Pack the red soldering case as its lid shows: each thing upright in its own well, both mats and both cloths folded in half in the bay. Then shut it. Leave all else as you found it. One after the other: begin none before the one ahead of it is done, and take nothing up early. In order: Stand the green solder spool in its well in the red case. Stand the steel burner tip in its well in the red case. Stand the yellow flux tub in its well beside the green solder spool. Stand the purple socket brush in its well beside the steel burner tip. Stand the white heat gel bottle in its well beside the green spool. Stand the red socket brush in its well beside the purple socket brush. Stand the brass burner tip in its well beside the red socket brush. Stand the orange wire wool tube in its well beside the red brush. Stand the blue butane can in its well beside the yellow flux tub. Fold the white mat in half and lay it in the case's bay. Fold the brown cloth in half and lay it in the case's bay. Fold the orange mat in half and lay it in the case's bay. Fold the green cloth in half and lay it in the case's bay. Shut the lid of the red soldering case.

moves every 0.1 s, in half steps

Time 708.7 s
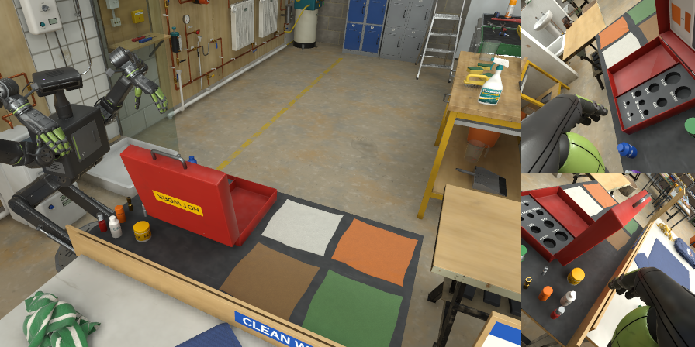C534 R325660520500600500596500471096t515488623i521606624m504606625r487607622l472604602e242656521 L385662601500600500405500531096t515512623i521394624m504394625r487393622l472396602e354644679

R501498502 L501498502
hold
Ri501500500r500489501l500498501
Ri502500500m501500500r500458494l502476507
Rm502500500r502436467l506446496
Rm502500500r503448447l507438468
Ri501500500r502475456l504462454
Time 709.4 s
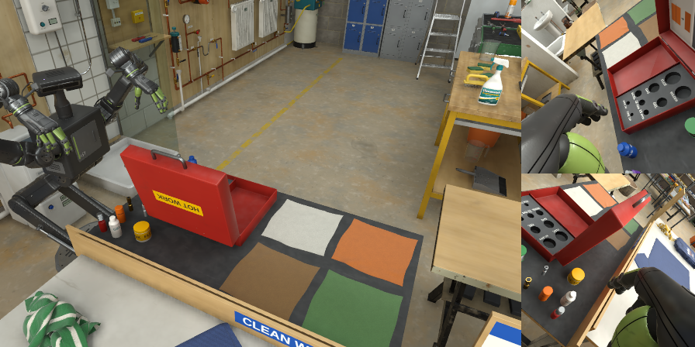C534 R326660520500600500596500471096t515488623i523605624m505606625r488551604l476564606e242656521 L385662601500600500405500531096t515512623i521394624m504394625r487393622l472396602e354644679

Rr501496479l502488462
Rl500500484
Rr500501495l501500495
R501494502l500500498 L501496502
R501486502r500500498e500490500 L501488502e500490500
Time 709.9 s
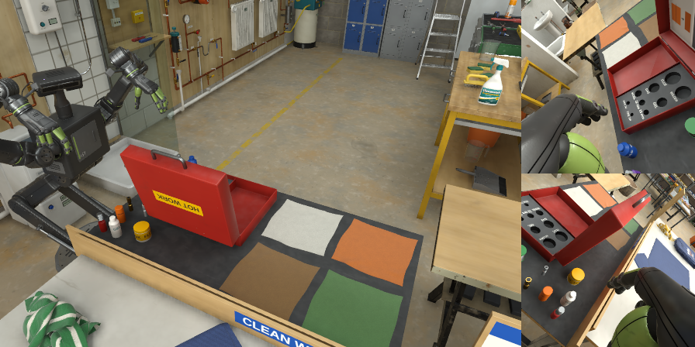C534 R325660520500600500596500471096t515488623i524605624m506606625r490540567l479539560e242656521 L385662601500600500405500531096t515512623i521394624m504394625r487393622l472396602e354644678

R501476504r500500499e499478498 L501478502e500476500
R501466504e499468498 L501466504e501466502
R501458502r500501499e500462500 L501458504e499460498
R501450502e501454504 L501450502e496458495
R501450502e501456504 L501452502e496458495
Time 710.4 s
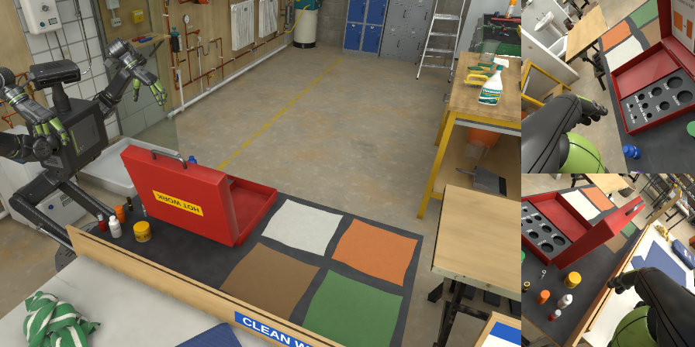C534 R326650520500600500596500471096t515488623i524605624m506606625r490540566l478539560e242646522 L385652601500600500405500531096t515512623i521394624m504394625r487393622l472396602e353635678

R501456502e500460500 L501456502e499460498
R501456504e500460500 L501456502e499460498
R501460502e499462498 L501460502e500460500
R499458502e499462498 L499460502e500460500
R499458502e499462498 L499458502e499460498
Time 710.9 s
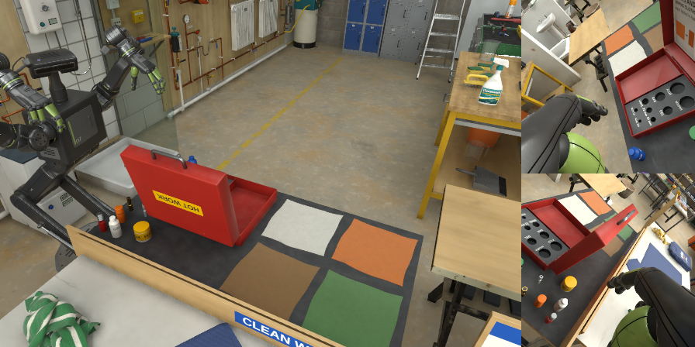C534 R326638520500600500596500471096t515488623i524605624m506606625r490540566l478539560e243635522 L385640601500600500405500531096t515512623i521394624m504394625r487393622l472396602e353624678

R501458504e499462498 L501460502e499460498
R501458504e500460500 L501458502e500460500
R501458502e500460500 L499458504e500460500
R499460502e499462498 L499460504e500460500
R499460502e499464498 L499462502e500460500
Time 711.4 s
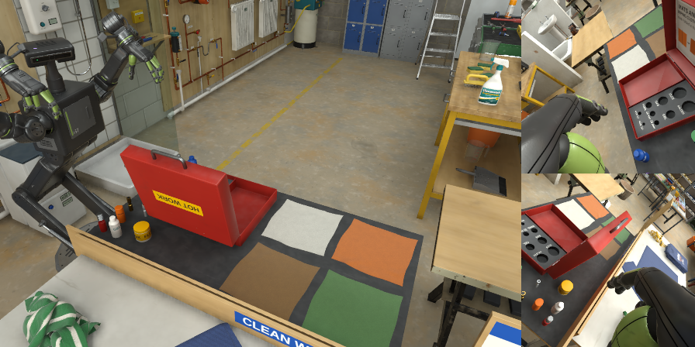C534 R326627520500600500596501471096t515488623i524605624m506606625r490540566l478539560e243624522 L385629601500600500405500531096t515512623i521394624m504394625r487393622l472396602e353613678

R499456502e500460500 L501458502e499460498
R501458504e500460500 L501458502e499460498
R501460504e499462498 L499460502e500460500
R499458502e499460498 L499458502e500458500
R499456502e499460498 L499456504e500458500
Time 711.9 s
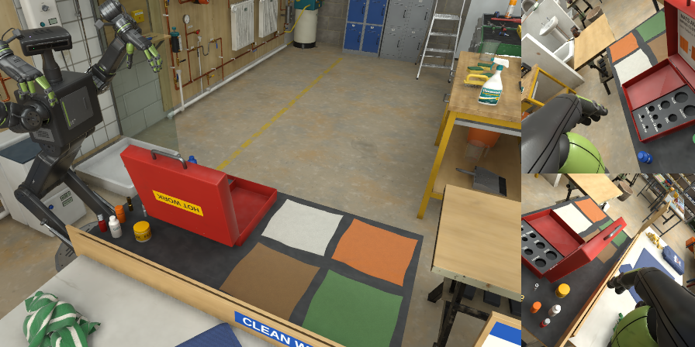C534 R326617520500600500596500471096t515488623i524605624m506606625r490540566l478539560e243612522 L385619601500600500405500531096t515512623i521394624m504394625r487393622l472396602e353601678

R499462502e497462497 L499462504e502460501
R499472504e496470495 L499472502e503464503
R499482504e497484497 L499484502e502478501
R499492502 L499494504
hold
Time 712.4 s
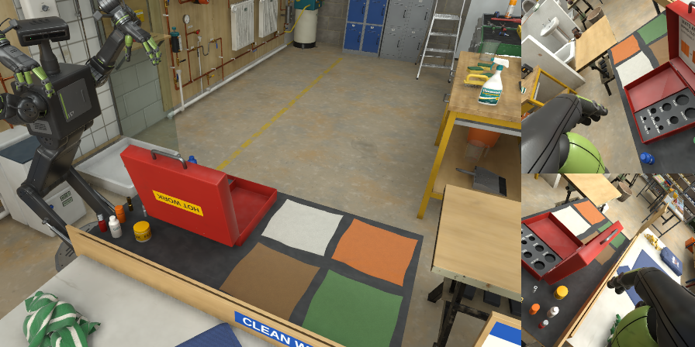C534 R326610520499600500596501471096t515488623i524605624m506606625r490540566l478539560e242606521 L385612601500600500405500531096t515512623i521394624m504394625r487393622l472396602e354594679

hold
hold
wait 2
R498500499
R497508490502502499500
R495520481506504498500
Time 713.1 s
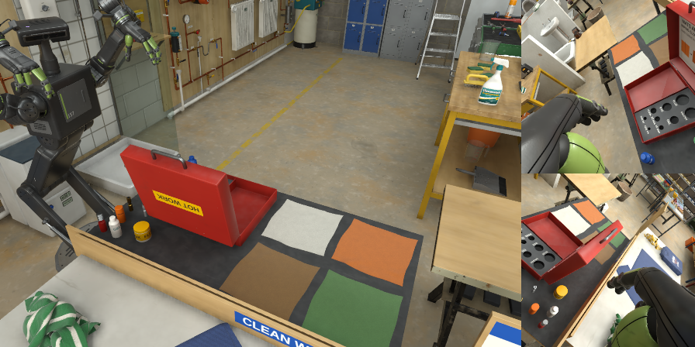C534 R326611519500600500596501471096t515488623i524605624m506606625r490540566l478539560e242607521 L385612601500600500405500531096t515512623i521394624m504394625r487393622l472396602e354594679

R493532473510506497500e489530482
R495542466512508497500e486538479
R496554464514508498500e489548474
R501566465516506498500e492556469
R506578467518504499500e495566466
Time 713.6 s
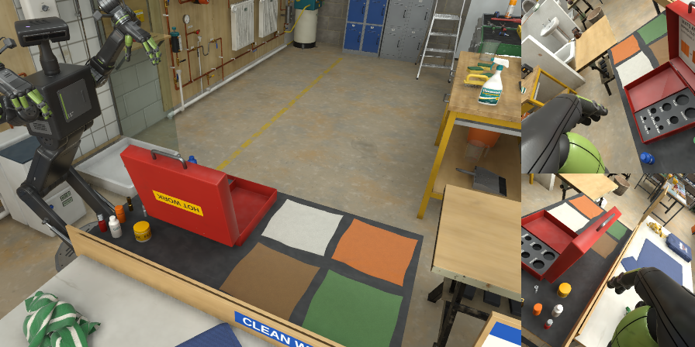C534 R325623510502599512594502465096t515488623i524605624m506606625r490540566l478539560e239619514 L385612601500600500405500531096t515512623i521394624m504394625r487393622l472396602e354594679

R514590475518502499500e503574464
R525600487520500499500e511584464
R536606503521496501500e520586466
R546610525521492502500e533584468
R551612542518492505500e542586470
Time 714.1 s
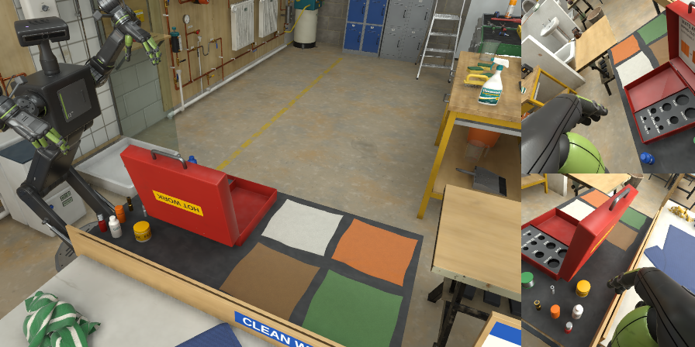C534 R334654508501594533594510468096t515488623i524605624m506606625r490540566l478539560e243641504 L385612601500600500405500531096t515512623i521394624m504394625r487393622l472396602e354594679

R545618544515504517500e551582476
R539618545512516528500e559572480
R536614550505520532500e565562487 Le502496499
R537602558497520528500e570552491
R539592568490518525500e579546495
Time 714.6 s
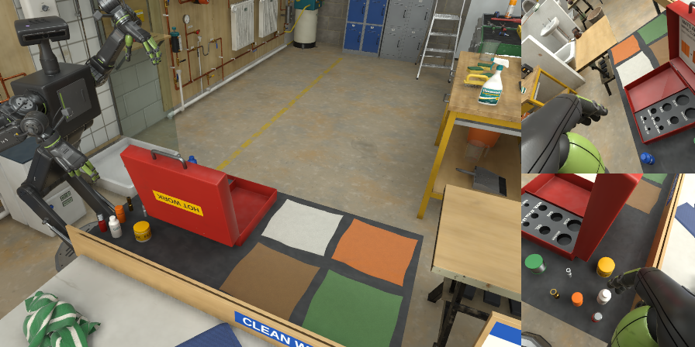C534 R344683520487590542586531461096t515488623i524605624m506606625r490540566l478539560e260661500 L385612601500600500405500531096t515512623i521394624m504394625r487393622l472396602e354594679

R538578571487516520500e583540500
R538562572481514513500e582532505
R536552573477512508500e583522508
R534540572476510502500e582514513
R530528566476508496500e577506516
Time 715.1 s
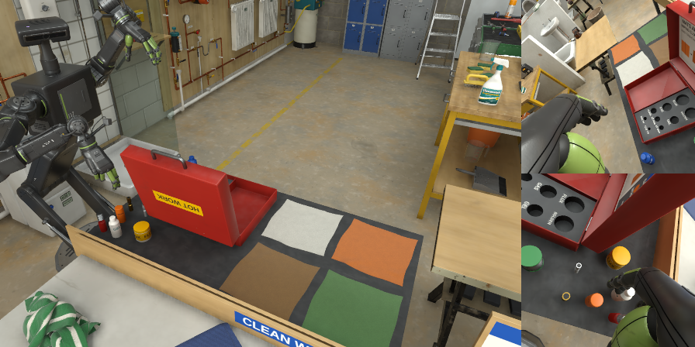C534 R355703540479594527575533442096t515488623i524605624m506606625r490540566l478539560e284668501 L385612601500600500405500531096t515512623i521394624m504394625r487393622l472396602e354594679

R527518561477506490500e572500520
R525512555476506488500e567494519
R522506550480506487500e561488519
R518500545482504486500e552488517
R514498538486502485500e542486516
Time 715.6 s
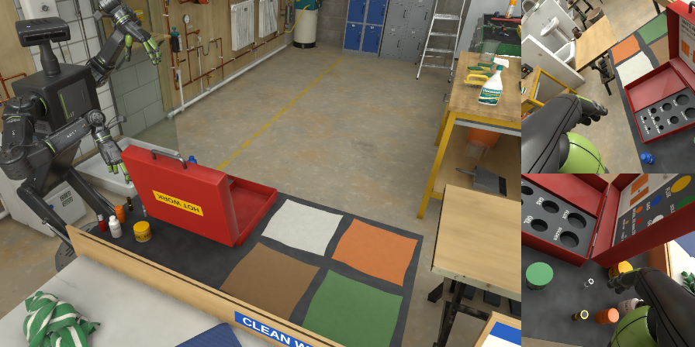C534 R363706553491599508574512433096t515488623i524605624m506606625r490540566l478539560e301666506 L385612601500600500405500531096t515512623i521394624m504394625r487393622l472396602e354594679

R510496530488500487500e533488514
R506496523491500490500e526494514
R505496517494500493500e519496509
R503496510496500495500e510496506
hold
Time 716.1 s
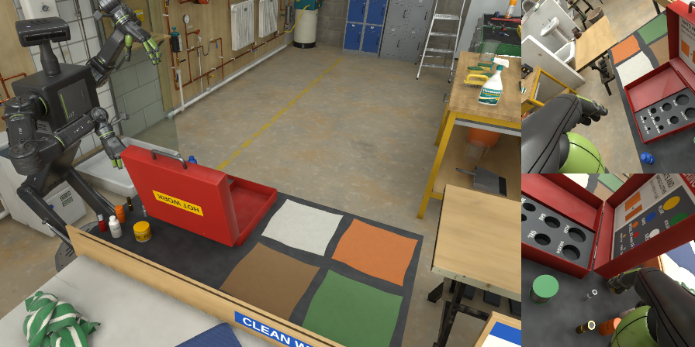C534 R365706558500600500574500433096t515488623i524605624m506606625r490540566l478539560e307664509 L385612601500600500405500531096t515512623i521394624m504394625r487393622l472396602e354594679

hold
hold
hold
hold
R497494505
hold
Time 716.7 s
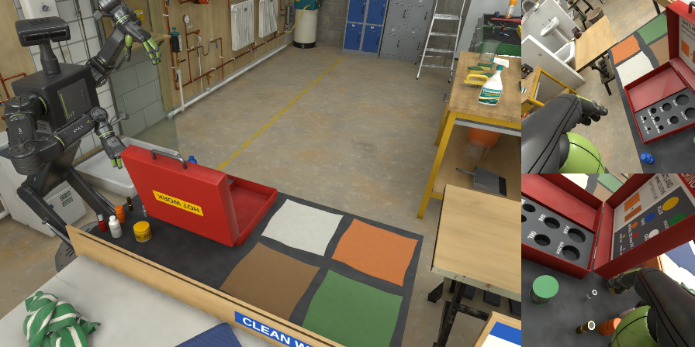C534 R365705558500600500574500433096t515488623i524605624m506606625r490540566l478539560e307664509 L385612601500600500405500531096t515512623i521394624m504394625r487393622l472396602e354594679

hold
hold
B503503500
B512511500
B524522500
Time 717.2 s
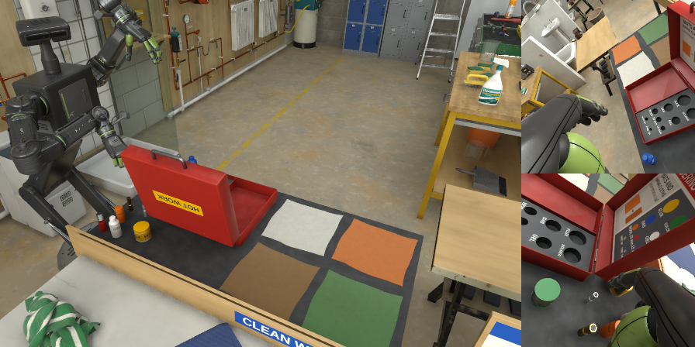C534 R366705559501600501574500433096t515488623i524605624m506606625r490540566l478539560e310664511 L386611601500600501405500531096t515512623i521394624m504394625r487393622l472396602e356594680

B532529500
B533530500
B527525500
R493498496 B516515500
hold
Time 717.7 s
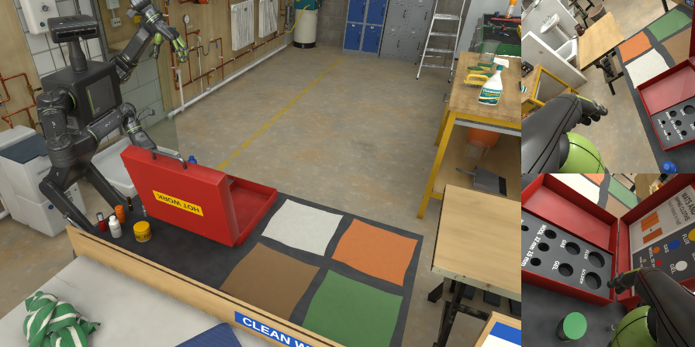C534 R388706570499600500574500433096t515488623i524605624m506606625r490540566l478539560e328664519 L409613613499600500405499530096t515512623i521394624m504394625r487393622l472396602e374594689

hold
hold
hold
hold
hold
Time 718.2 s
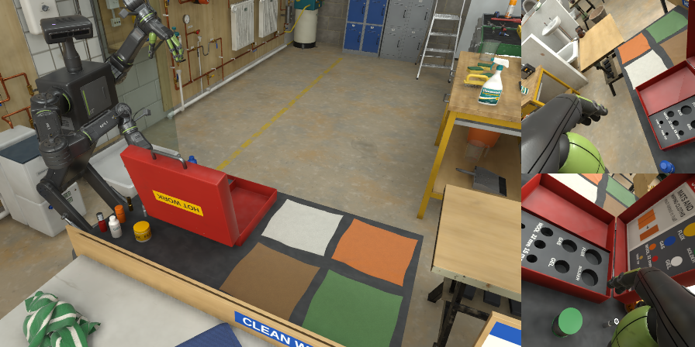C534 R386706568500600500574500433096t515488623i524605624m506606625r490540566l478539560e328664519 L406612610500600500405499531096t515512623i521394624m504394625r487393622l472396602e374594688

hold
hold
hold
hold
R504510501t500511501i500485501m500488500 L510514508498500501500
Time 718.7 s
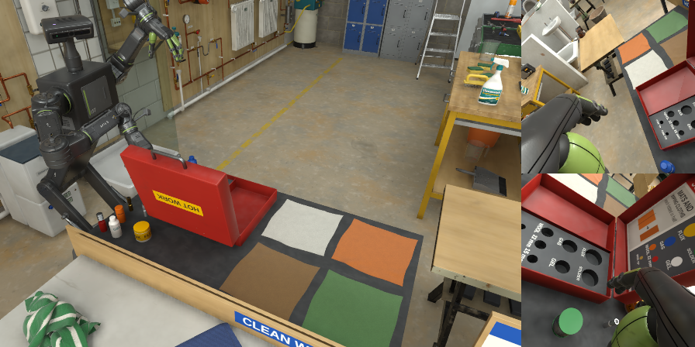C534 R385706568501600500574500433096t515488623i524605624m506606625r490540566l478539560e328664519 L405612610500600500405500531096t515512623i521394624m504394625r487393622l472396602e374594688

R508524500 L520530513495502504500
R508532500t500513501i500487500m500488500 L528542517493504504500
R508534498t500505500i500497500m500495500 L531550521491504505500
R508538498t500505500i500499500m500495500 L533560522489504505500
R507542496t500504500i500498500m500499500 L537568523487506506500
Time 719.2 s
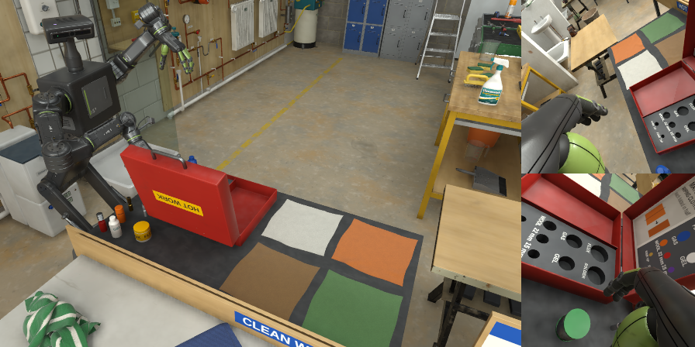C534 R388716567500600500574500433073t515502624i524590625m506591625r490540566l478539560e327668519 L414626614495600492406498534096t515512623i521394624m504394625r487393622l472396602e382602698

R510546497t500509501i500495500m500496500r500500498l501501498 L542572526487506506500e531550554
R510548497t500503500i500499500m500498500r500500499l501500500 L543576528487506506500e527552553
R506546498t500499500i500502500m500499500r500500501 L543578528487506506500e526556549
R502542499i500503500r500500501l500500501 L545578527488506508500
R502538499 L544576525488506508500
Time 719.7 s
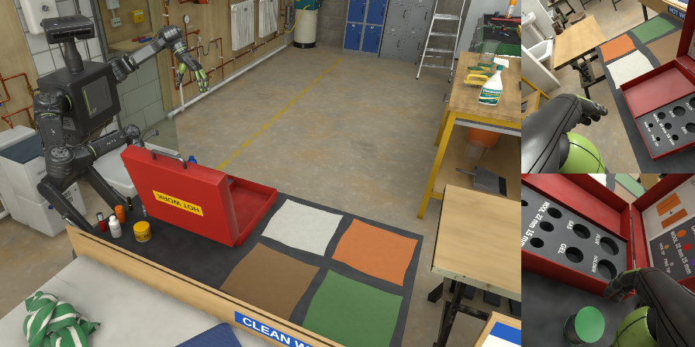C534 R390728566500600500574500433069t515505625i524589625m506589625r490540566l479539560e326674520 L425646620489598482408497540096t515512623i521394624m504394625r487393622l472396602e390617712

R500536500e501510504 L542576526487504506500
R498532499 L542578526487504506500
R498528501 L542576526485506506500
R498524501 L542576526485506506500e508556529
R498520501 L542578526487506506500
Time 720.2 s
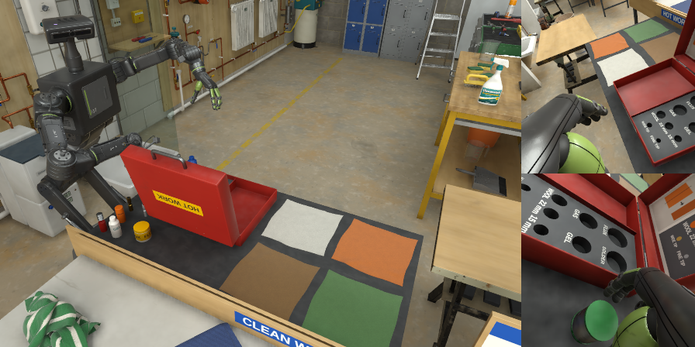C534 R390737566500600500574500433070t515505625i524589625m506590625r490540566l479539560e326678521 L438669627480593469411496545096t515512623i521394624m504394625r487393622l472396602e393634722

R498516501 L542578526487506506500
R498512501 L544578525487506506500
L542576524487506506500
L542576524488506508500
L542578524488506508500e503556497
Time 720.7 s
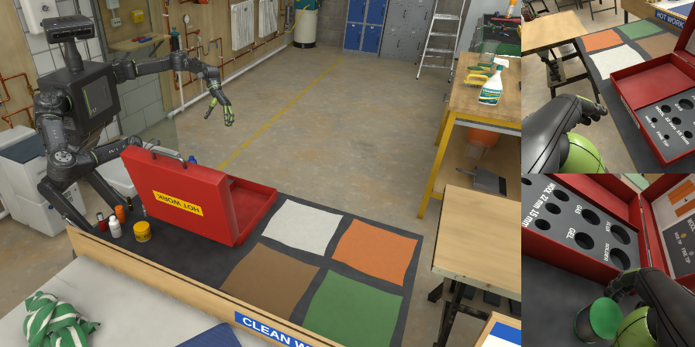C534 R390740566500600500574500433070t515505625i524589625m506590625r490540566l479539560e326679521 L450691633472587460414496551096t515512623i521394624m504394625r487393622l472396602e394650725

R498498501 L539576522487506506500e507552488
L537574523487504506500
L535568522487504506500
L529558517491504505500
L524546512492504502500
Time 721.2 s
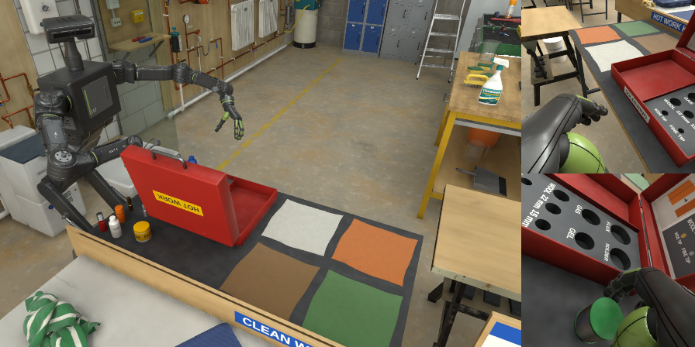C534 R390740566500600500574500433070t515505625i524589625m506590625r490540566l479539560e326679522 L459708638466581452417497555096t515512623i521394624m504394625r487393622l472396602e396664721

L518536512494502502500
L513526509494502502500
L505512503
hold
L498496501
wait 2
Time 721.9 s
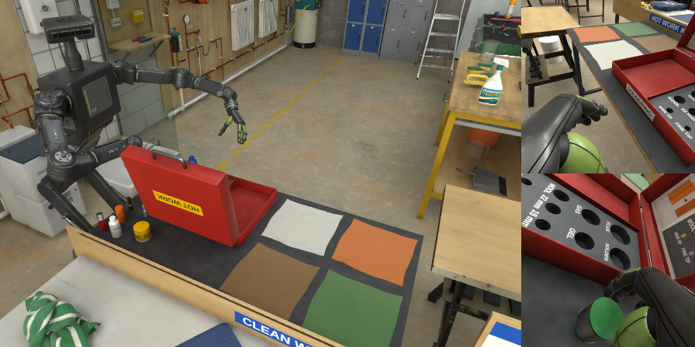C534 R390740566500600500574500433070t515505625i524589625m506590625r490540566l479539560e326679522 L463714639464579450418499557096t515512623i521394624m504394625r487393622l472396602e396670717

hold
L496496501
R499498498 L496494501
hold
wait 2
R501500502t500504500i500495500m500495500
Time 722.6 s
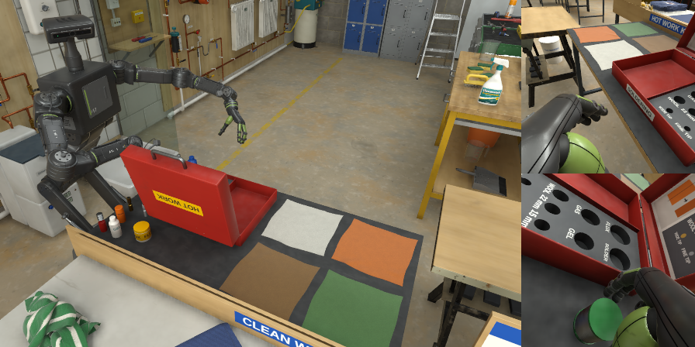C534 R391740566500600500574500433070t515505625i524589625m506590625r490540566l479539560e326679521 L463714640464579450418499557096t515512623i521394624m504394625r487393622l472396602e396669717

R503500503
R501500504t500504500m500495500
Rt500504500i500495500m500495500
Rt500504500i500495500m500495500
Rt500504500i500495500m500495500
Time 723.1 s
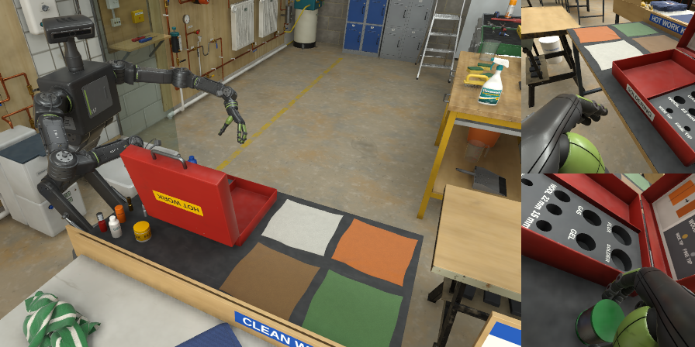C534 R391740566500600500574500433056t515510625i524581625m506582625r490540566l479539560e326679522 L463714640464579450418499557096t515512623i521394624m504394625r487393622l472396602e396669717

Rt500504500i500495500m500495500
Rt500504500i500495500m500495500
Rt500504500i500495500m500495500
Rt500504500i500495500m500495500
Rt500504500i500500499m501500500
Rt500503499i500498499m500498499
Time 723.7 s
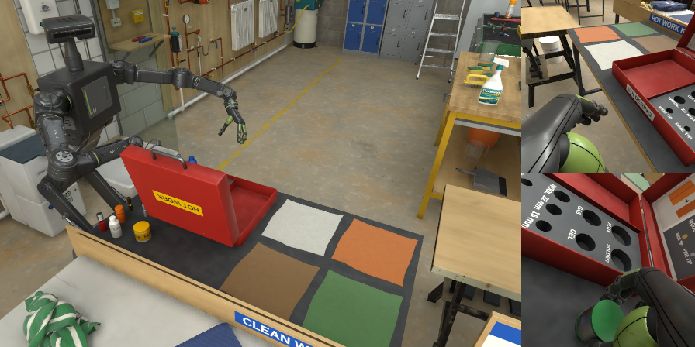C534 R391740566500600500574500433045t515516625i524576625m506576626r490540566l479539560e326679522 L463714639464579450418499557096t515512623i521394624m504394625r487393622l472396602e396669717

Rt500509498i499495499m500495498r500500498l500500498
Rt501515497i499491499m500491497r500500497
R498496501t501516498i499490499m500490498r500500497l501500497
R498488501t501516498i499490499m500490498r500500497
R498478501r500500497l501501498
R500466500t501517497r500500497l500500498
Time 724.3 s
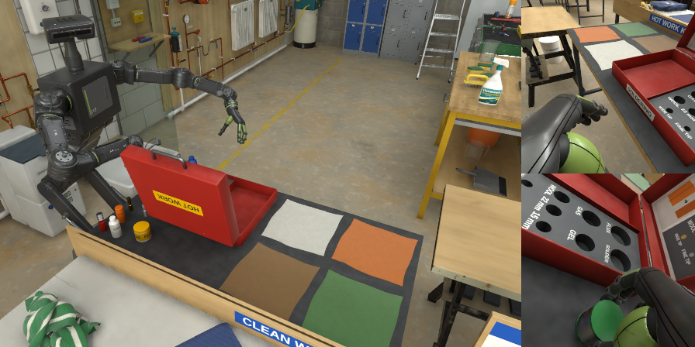C534 R391738566500600500574500433043t515516624i524574625m506574625r490540562l479540556e326679522 L463714639464579450418499557096t515512623i521394624m504394625r487393622l472396602e396669717

R498460501t501518497r500500497l500500498
R498454501
R500450500r500501497l500501498
R500448500
R503446497500502500500e510472497
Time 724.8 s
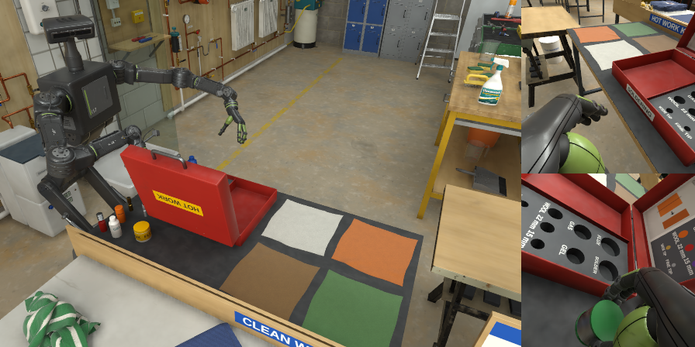C534 R391728566500600500574500433043t515517624i524574626m506574625r490541559l479540553e327674521 L463714640464579450418499557096t515512623i521394624m504394625r487393622l472396602e396669717

R516454483500508500500r500501498l500501498
R532468473500514500500
R540484464500518500500
R543492461500518500500r499501499
R543494461500518500500
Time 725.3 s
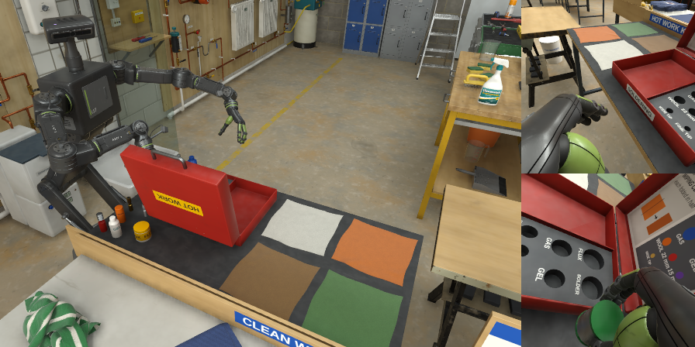C534 R400721559500600501565500424043t515517624i524574626m506574625r490542556l478541551e330671521 L463714639464579450418499557096t515512623i521394624m504394625r487393622l472396602e396670717

R543494461498520501500
R542496464498520499500
R540496464499518498500e523494515
R535500468499516498500e520494513
R530504473499514498500
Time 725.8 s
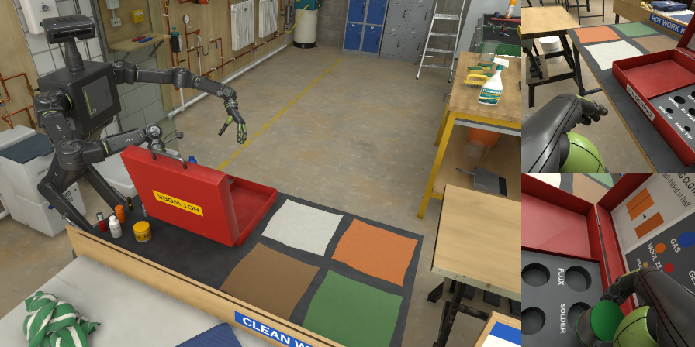C534 R412721548500600500550500414043t515517624i524574626m506574625r490542556l478541551e336670525 L463714639464579450418499557096t515512623i521394624m504394625r487393622l472396602e396669717

R518516483500508500500
R508524490500504500500
R501524498
R498520501
R496516501
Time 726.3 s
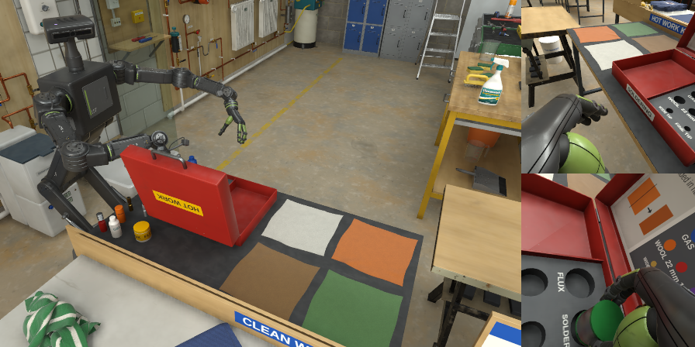C534 R415728546500600500547500412043t515517624i524574626m506574625r490542556l478541551e337673527 L463714639464579450418499557096t515512623i521394624m504394625r487393622l472396602e396670717

R498510501
hold
R498498501
hold
hold
R498496501499500498500
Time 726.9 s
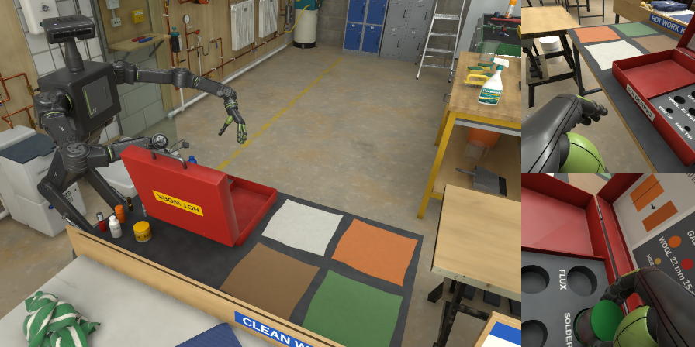C534 R415730546500600500547500412043t515517624i524574626m506574625r490542556l478541551e337674527 L463714640464579450418499557096t515512623i521394624m504394625r487393622l472396602e396670717

R498496499
R498496499501500498500
R499496498
hold
R498496501
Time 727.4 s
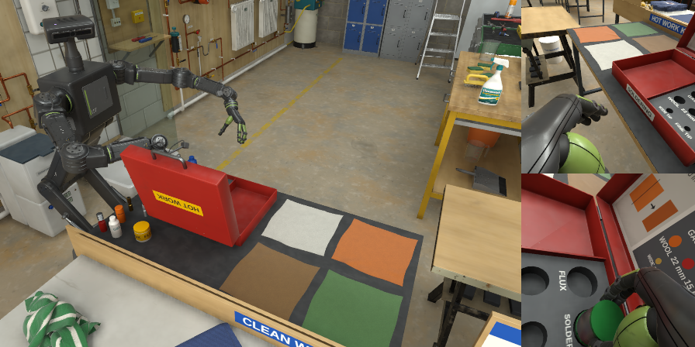C534 R416730545501600501547500412043t515517624i524574626m506574625r490542556l478541551e337674527 L463714639464579450418499557096t515512623i521394624m504394625r487393622l472396602e396670717

hold
hold
R498496501
R501496502
hold
R498496501
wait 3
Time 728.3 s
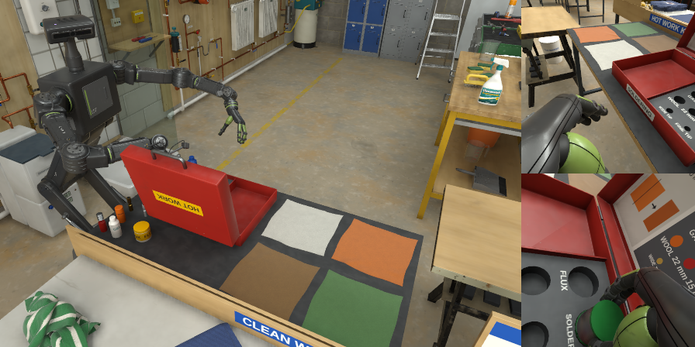C534 R416730546501600501547500412043t515517624i524574626m506574625r490542556l478541551e337675527 L463714639464579450418499557096t515512623i521394624m504394625r487393622l472396602e396670717

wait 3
R498496501
R498498501
R498500501
R496500501
R496500501
R498500501
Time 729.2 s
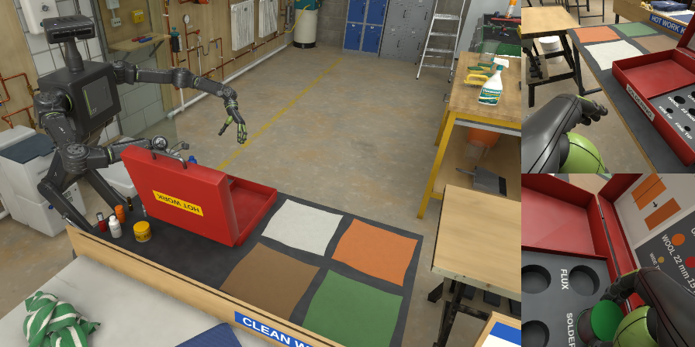C534 R416731546501600501547500412043t515517624i524574626m506574625r490542556l478541551e337675527 L463714639464579450418499557096t515512623i521394624m504394625r487393622l472396602e396670717

hold
R498498501
hold
hold
hold
R498498501
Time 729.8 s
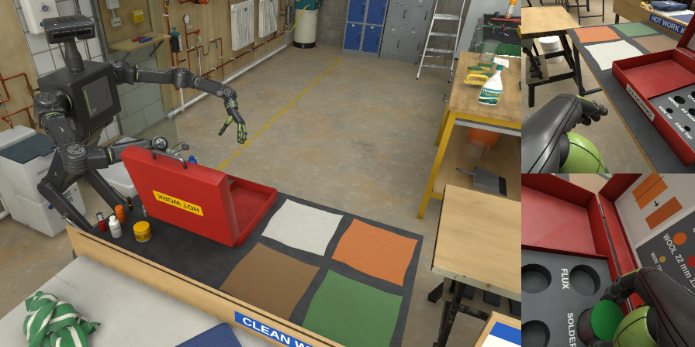C534 R416732546501600501547500412043t515517624i524574626m506574625r490542556l478541551e337675528 L463714639464579450418499557096t515512623i521394624m504394625r487393622l472396602e396670717

R498504501
R498506501
R496506501
R496506501
R498506501
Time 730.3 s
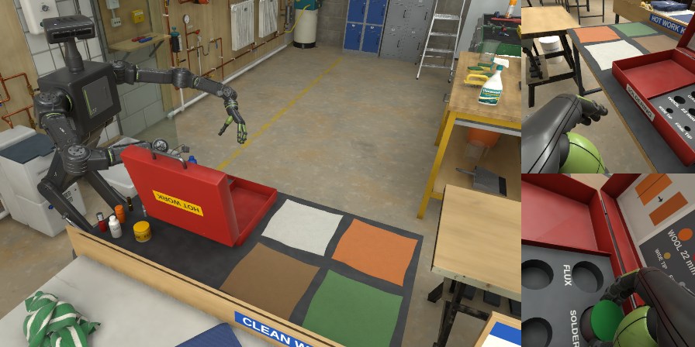C534 R416735546501600501547500412043t515517624i524574626m506574625r490542556l478541551e337677528 L463714639464579450418499557096t515512623i521394624m504394625r487393622l472396602e396670717

R498504501
R498502501
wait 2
R498498501t502513498i500494499m499494498r500501500
Rt500505500i500498500m500498500r500501500
Rt500499500i500501500m500501500r500499500
Rt500497500i500503500m501503500r500499500
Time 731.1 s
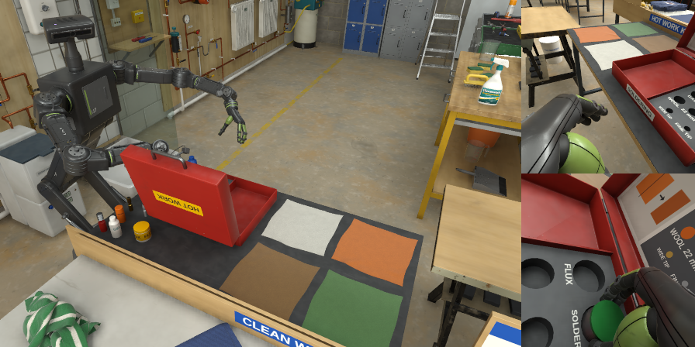C534 R416736546502600501547500412045t515516625i524575626m506575626r490543556l478541551e337677528 L463714640464579450418499557096t515512623i521394624m504394625r487393622l472396602e396670717

Rt500495500i500505500m500505500
Rt500492500i500510500m500509500r500499504l500500503
Rt500495500i500507500m500507500l500499503
Rt500498500m500504500r500499507l501498506
Rt500501500
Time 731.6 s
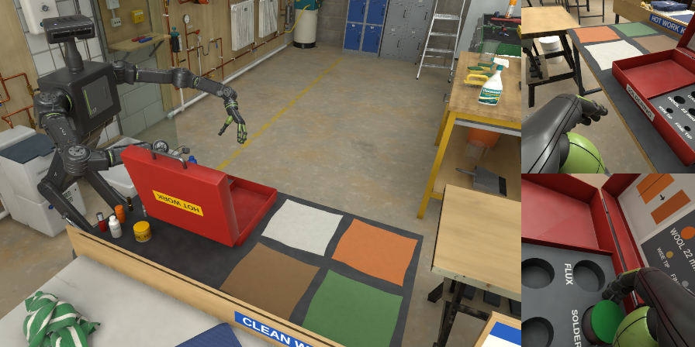C534 R416736546501600501547500412060t515509625i524584626m506584626r490540562l478540556e337677528 L463714640464579450418499557096t515512623i521394624m504394625r487393622l472396602e396670717

Rr500500504l500500503
Rr500500502l500500502
Rr500500502
hold
Rl501500501
Rr500500501
R498492501e504490499
R498484501
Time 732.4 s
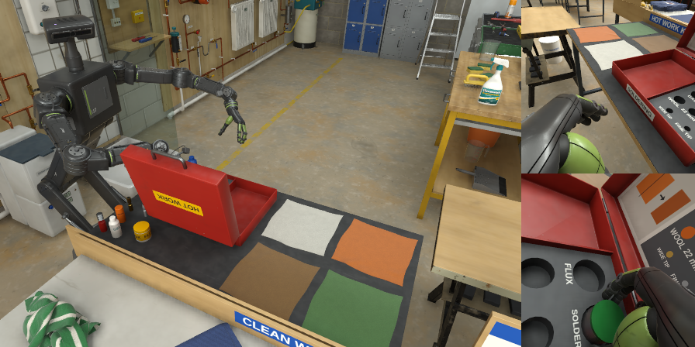C534 R416736546501600501547500412060t515510625i524584626m506584626r490540566l479539559e337677528 L463714640464579450418499557096t515512623i521394624m504394625r487393622l472396602e396670717

R498476499
R498474499
R498470501
R498470501
R498480501
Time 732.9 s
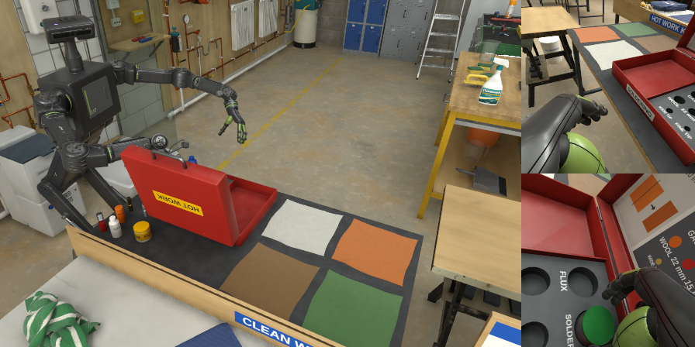C534 R416730546502600501547500412060t515510625i524584626m506584626r490540566l479539559e337674527 L463714640464579450418499557096t515512623i521394624m504394625r487393622l472396602e396670717

hold
hold
hold
R486496504500504500500t500511500i500489500m500488500
R474496509500506500500
